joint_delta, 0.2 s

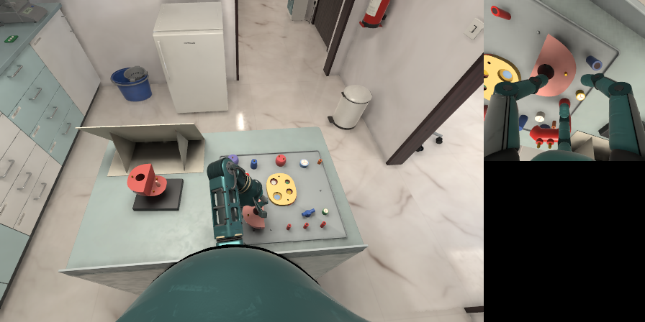R joints -3 13 95 -42 -108 -96, 442 -52 961, 0 0 -100, 8 100 0, 62, tips 0 -39 153, 34 20 152, -34 20 153. Torso joints 837. Base. Head -5 54. Camera 102 -6 1722, 58 -5 -81, -9 -100 0

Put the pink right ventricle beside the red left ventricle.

R502495480505516520501t500500500i500500500m500500500 B500500500 E501500
